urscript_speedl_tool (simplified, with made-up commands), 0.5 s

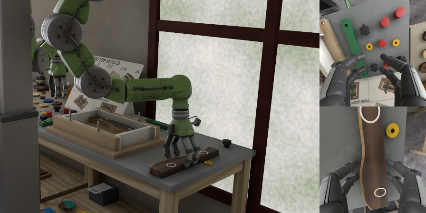R 100 532 1375, 8 99 -7, 65 -11 -75, 63, tips 19 -40 147, 18 39 147, -18 40 147, -18 -40 147. L -452 440 1905, 1 100 0, -53 1 85, 34, tips 18 25 146, 18 -25 147, -18 -25 147, -18 25 147. Base. Camera 1333, 1 24 97, 100 -4 0

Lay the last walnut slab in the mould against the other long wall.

right: speedl(in_tool([0.000, 0.000, 0.001, 0.00, 0.00, 0.00]), a=5)
right: rq_move(188)
right: set_thumb([0.000, 0.056, -0.018])
right: set_index([0.000, -0.079, -0.030])
right: set_middle([0.000, -0.076, -0.028])
right: set_ring([0.000, 0.079, -0.031])
left: speedl(in_tool([0.000, 0.000, 0.000, 0.00, 0.00, 0.00]), a=5)
left: rq_move(186)
left: set_thumb([0.000, 0.000, 0.000])
left: set_index([0.000, 0.000, 0.000])
left: set_middle([0.000, 0.000, 0.000])
left: set_ring([0.000, 0.000, 0.000])
set_base([0.000, 0.000, 0.000])
